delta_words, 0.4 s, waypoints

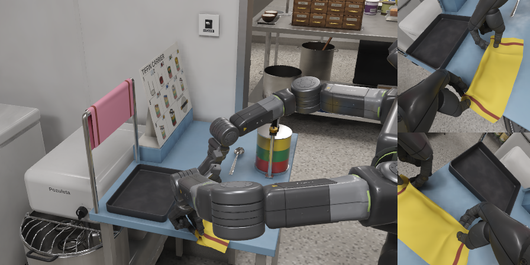R 47 798 1127, 36 93 -11, -92 37 13, 10, tips 15 35 124, 24 60 125, 6 60 125, -10 41 64, -22 40 56. L -2 798 962, 39 92 -7, 56 -30 -77, 10, tips 15 -35 124, 23 -60 125, 7 -60 125, -10 -41 62, -22 -39 57. Base. Camera 1642, 0 45 89, 100 0 0

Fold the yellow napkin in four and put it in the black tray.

R left 6 up 3 away 1 tipaway 1 tipleft 1 open 13t500492500i500507500m500506500r500499502l500500503 L left 6 up 3 away 2 tipleft 1 open 11t500508501i500494500m500493500r500500502l500500502 B500500500
